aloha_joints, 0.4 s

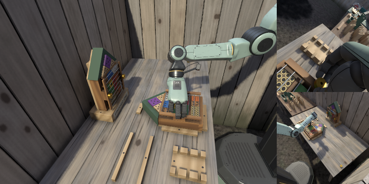R joints -9 27 66 37 -86 -79, 620 209 111, -1 1 -100, 5 100 0, 19, tips 20 36 149, 31 74 150, 8 75 149, -13 48 77. Torso joints 831. Base. Camera 698 751 637, 15 -79 -59, -99 -11 -10
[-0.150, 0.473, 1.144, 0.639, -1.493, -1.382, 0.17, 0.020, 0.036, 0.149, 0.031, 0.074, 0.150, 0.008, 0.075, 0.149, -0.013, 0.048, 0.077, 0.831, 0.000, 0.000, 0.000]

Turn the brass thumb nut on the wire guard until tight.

[-0.194, 0.297, 1.426, 0.461, -1.279, -0.831, 0.03, 0.021, 0.047, 0.146, 0.030, 0.068, 0.148, 0.007, 0.070, 0.147, -0.013, 0.048, 0.072, 0.831, 0.000, 0.000, 0.000]
